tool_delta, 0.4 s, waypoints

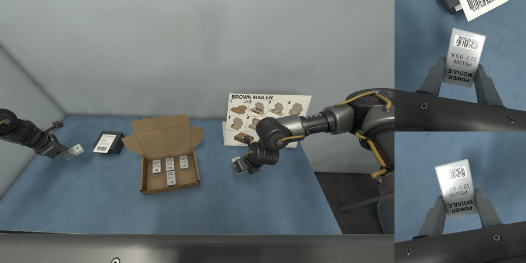R 199 633 289, -8 97 21, 93 0 38, 41. L -593 608 348, 13 98 15, 72 1 -70, 41. Base. Head 0 52. Camera 753, 0 79 62, 100 0 0

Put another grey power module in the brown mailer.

R500501500500500500494 L589628469509495460490 B500500500
